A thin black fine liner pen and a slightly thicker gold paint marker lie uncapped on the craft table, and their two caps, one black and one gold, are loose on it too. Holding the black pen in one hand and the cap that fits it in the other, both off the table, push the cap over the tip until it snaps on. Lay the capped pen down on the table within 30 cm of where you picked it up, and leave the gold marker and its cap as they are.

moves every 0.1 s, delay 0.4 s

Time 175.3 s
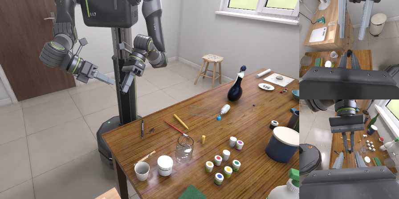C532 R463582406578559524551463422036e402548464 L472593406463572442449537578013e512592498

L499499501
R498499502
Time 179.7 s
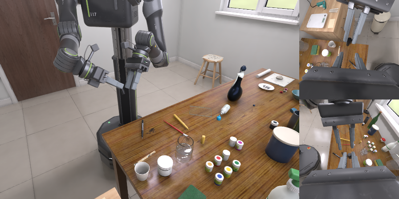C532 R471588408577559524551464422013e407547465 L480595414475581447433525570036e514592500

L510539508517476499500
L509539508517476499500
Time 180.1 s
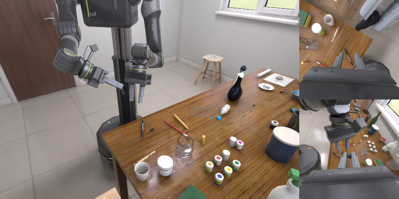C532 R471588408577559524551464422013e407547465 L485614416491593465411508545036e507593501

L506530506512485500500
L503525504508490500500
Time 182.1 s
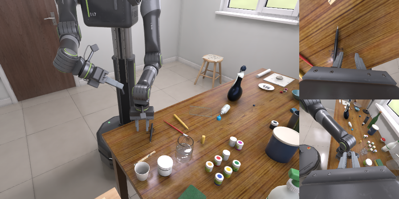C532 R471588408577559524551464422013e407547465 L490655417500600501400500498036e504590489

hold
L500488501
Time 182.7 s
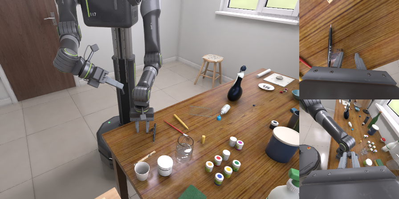C532 R471588408577559524551464422013e407547465 L490656417500600500400500498036e504590488

L528505486500506500500
L518513492500504500500
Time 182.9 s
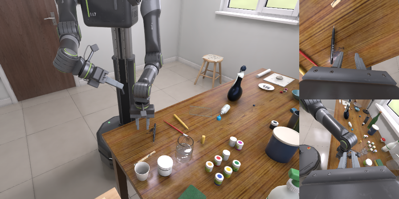C532 R471588408577559524551464422013e407547465 L493650416501600499400501500036e507589488

L508517497
L502515500
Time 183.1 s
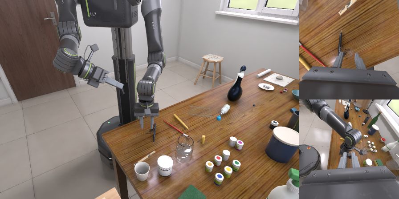C532 R471588408577559524551464422013e407547465 L498648413501600499400501503036e509588487

L500510501
L499504501
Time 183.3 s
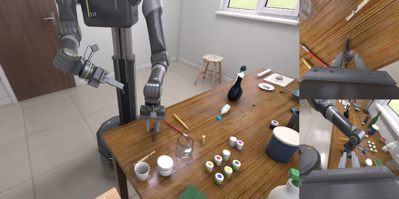C532 R471588408577559524551464422013e407547465 L504650410501600499400501507036e513586484

hold
hold
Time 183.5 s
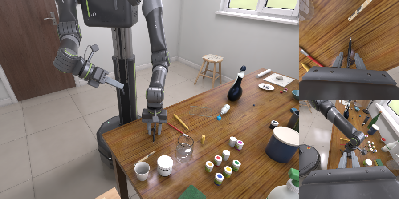C532 R471588408577559524551464422013e407547465 L506655410500600500400500508036e514586482

hold
L500499502500500500464
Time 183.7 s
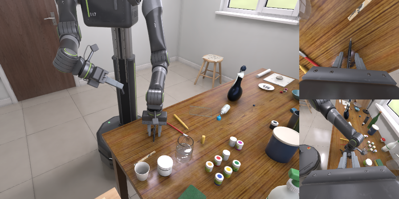C532 R471588408577559524551464422013e407548465 L505657410500600500400501508036e513585482

hold
hold
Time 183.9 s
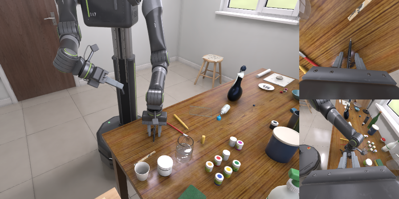C532 R471588408577559524551464422013e407547465 L505657410500600500400501508036e513585482

L499499501
hold
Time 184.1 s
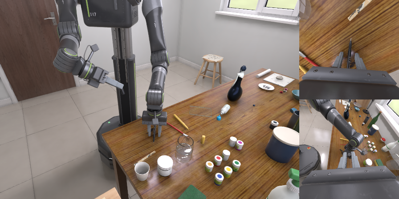C532 R471588408577559524551464422013e407547465 L505657410500600500400501508036e513585482

hold
hold
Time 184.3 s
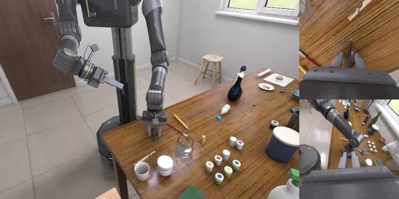C532 R471588408577559524551464422013e407547465 L505657410500600500400500508036e513585482

hold
R499495503501501499500 L499492501
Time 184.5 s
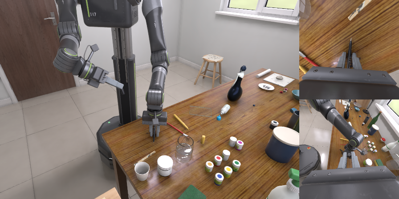C532 R471588408577559524551464422013e407547465 L505657410500600500400500508010e513585482

R499490503505502499500 L499481501499501500500
R498484503508503498500 L498469502497503501500
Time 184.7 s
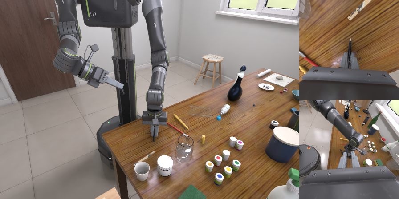C532 R471588408577559524551464422013e407547465 L505657410500600500400500508009e513585482

R498479502511504497500 L495459502493506504500
R498475502513505497500 L491454503488510507500
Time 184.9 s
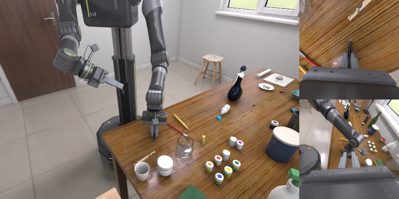C532 R471588408578559524551464422013e407547465 L505656410500600500400500508009e513585482

R498473503514506497500 L488453504483515510500
R499472503514506496500 L485452505480518511500
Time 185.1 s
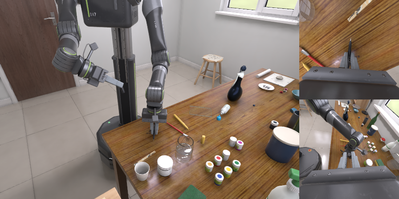C532 R471585408579557525549467419013e407547465 L505651410500600498400500509009e514586483

R499473502514506496500 L483451506479519512500
R498473502515506497500 L483451506479519512500
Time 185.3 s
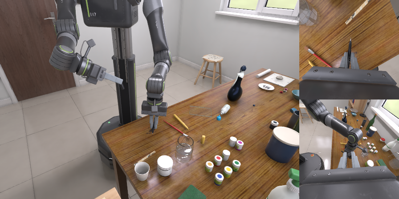C532 R471580407581552527545474415013e406545463 L504641410496600491401498515009e517587486

R498473502515506497500 L483451506478519512500
R498473501515506496500 L483450506478519512500
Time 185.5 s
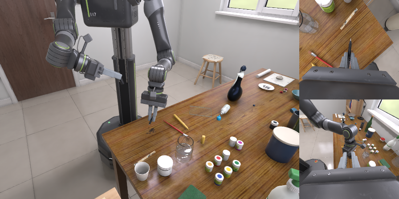C532 R471575407583548529541483410013e405544463 L501631411487597478404493528009e522588493

R499474501515506496500 L483450507479519512500
R502481503513505496500 L483452507480518512500
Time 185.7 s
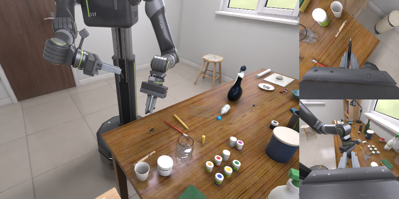C532 R471569407586542530536492407013e404543462 L498620412475590465410491542009e528587499

R505493506510504497500 L485456506482516511500
R506502507506503498500 L487462504486512508500
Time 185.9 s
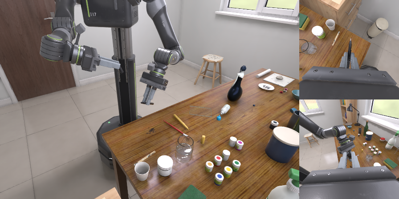C532 R471563407588537530531503405013e403542461 L494609413462581456418492556009e535586503

R506506506 L488469502490508505500
R504507505501501500500 L490478500494505503500
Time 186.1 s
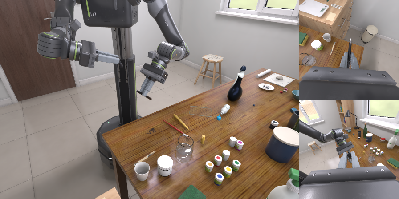C532 R471558406590531530527513405013e402542461 L490599414449570450427496568009e543582506

R501505504 L494486499497502502500
R500502504 L496492500
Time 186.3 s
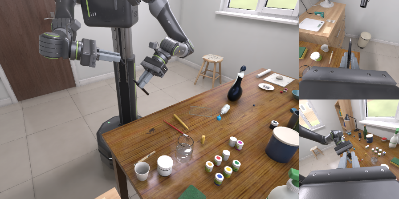C532 R473557407591528529525519405013e403544462 L487589415439559448435500576009e549578508

hold
L499498502
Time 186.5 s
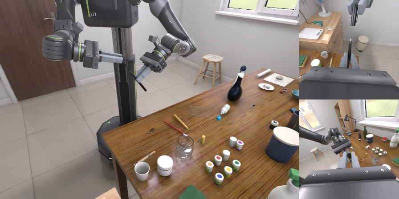C532 R474560408592527529524520405013e404546463 L485583415434554448440503580009e552576506

hold
hold
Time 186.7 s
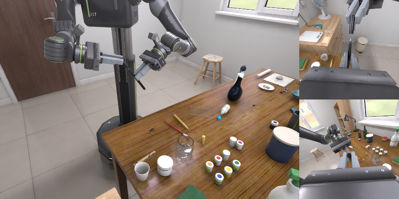C532 R474560408592527529524521405013e404546464 L484581415433553448440503580009e552576506

R500499504
R501500505
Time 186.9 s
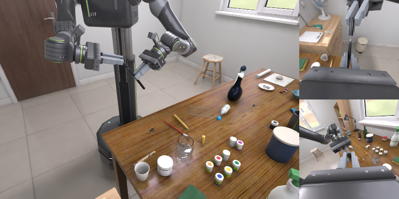C532 R475560408592527529524521405013e404547464 L484581415433552448440503580009e552576506

R502502505
R503504505
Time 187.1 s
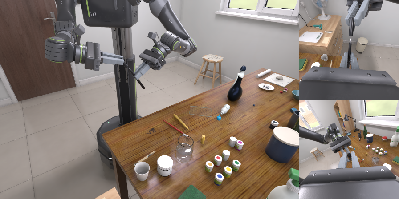C532 R475560408592527529524521405013e404547464 L484581415433552448440503580009e552576506

R503506505
R503507505
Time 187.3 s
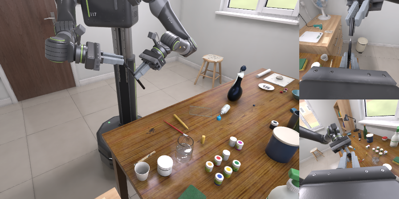C532 R475560409592527529524520405013e404547464 L484581415433553448440503580009e552576506

R503507505
R503507505
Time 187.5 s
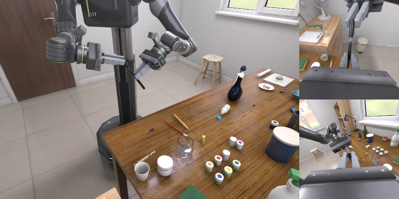C532 R476561409592527529524520405013e405547465 L484581415433553448440503580009e552576506

R503507505
R503507506
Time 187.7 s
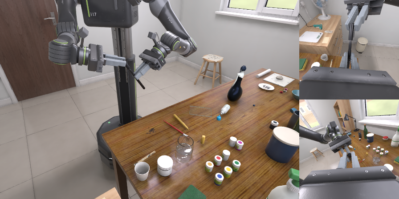C532 R477563410592527529524521405013e405548465 L484581415433553448440503580009e552576506

R503506505
R502505505
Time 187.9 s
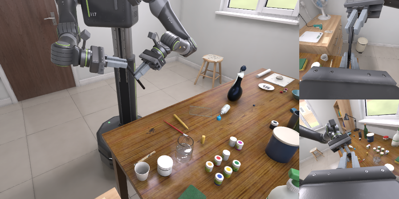C532 R478565411592527529524521405013e406549466 L484581415433553448440503580009e552576506

R502505505 L499499501
R502504504
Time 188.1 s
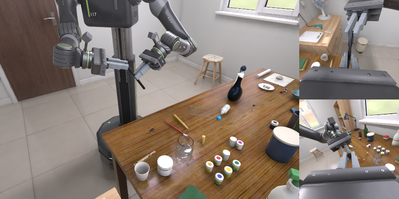C532 R479567411592527529524521405013e406549466 L484581415433553447440503580009e552576506

R502504504
R502504505
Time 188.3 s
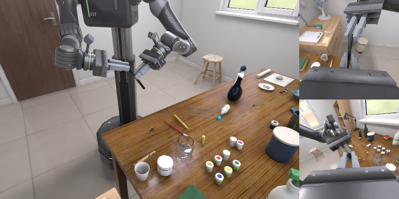C532 R479568412592527529524521405013e407549466 L484581415433553447440503580009e552576506

L497496501499501501500
R501503505
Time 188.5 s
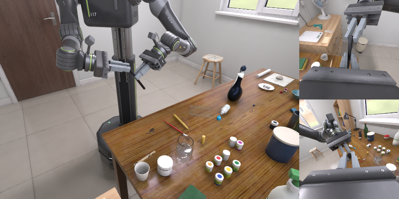C532 R480569412592527529524520405013e407550467 L484581415433553448440503580009e552576506

hold
R501502504
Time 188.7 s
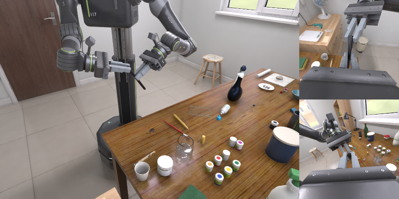C532 R480570412592526529524520405013e407550467 L484582415434554448440503580009e552576506

hold
R500501504
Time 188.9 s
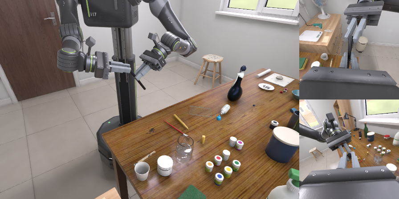C532 R480570412592526529524520405013e407550467 L485582415433554448440503580009e552576506

R499498503
R497495502
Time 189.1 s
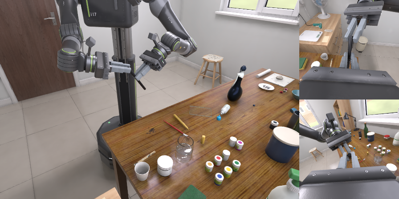C532 R480570412592526529524520405013e407550467 L485582415433554448440503580009e552576506

R497495502
R497495501
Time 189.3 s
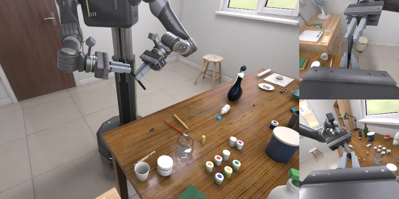C532 R480570412592526529524520405013e407550467 L485582415433554448440503580009e552576506

hold
hold
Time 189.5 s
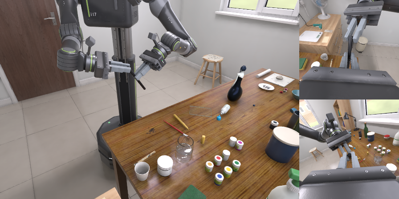C532 R480570412592527529524521405013e407550467 L484581415433553448440503580009e552576506

hold
R498497502500500499522
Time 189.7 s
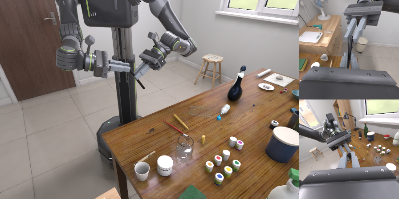C532 R480569412592527529524521405013e407550467 L484581415433552448440503580009e552576505

hold
hold
